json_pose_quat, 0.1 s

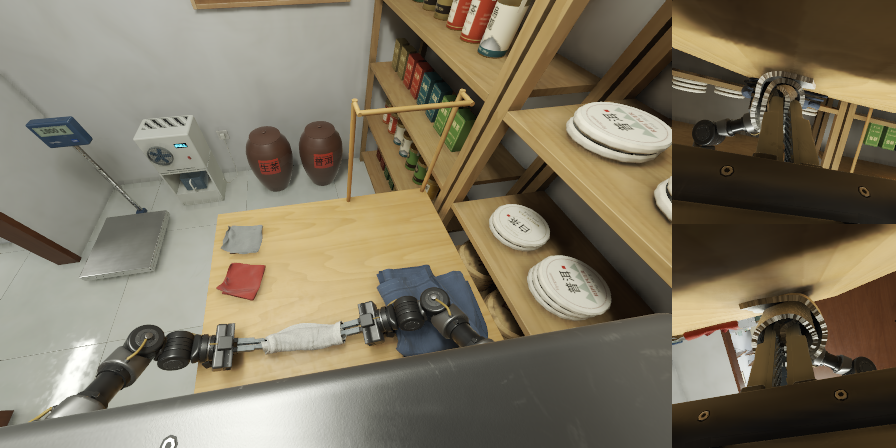R 288 -49 836, 0 92 -38, -100 1 3, 7. L 287 188 836, 0 -93 -38, 100 1 -3, 4. Base. Head -9 54. Camera 122 -11 1623, 58 -9 -81, -15 -99 0
{"right": {"position": [0.288, -0.049, 0.836], "rotation": [0.386, -0.578, 0.597, 0.400], "gripper": 0.007}, "left": {"position": [0.287, 0.188, 0.836], "rotation": [0.388, 0.578, 0.595, -0.401], "gripper": 0.004}, "base": [0.000, 0.000, 0.000], "head": [-0.149, 0.949]}

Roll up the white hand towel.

{"right": {"position": [0.291, -0.048, 0.835], "rotation": [0.367, -0.552, 0.623, 0.414], "gripper": 0.004}, "left": {"position": [0.290, 0.188, 0.835], "rotation": [0.365, 0.553, 0.624, -0.415], "gripper": 0.003}, "head": [-0.151, 0.949]}
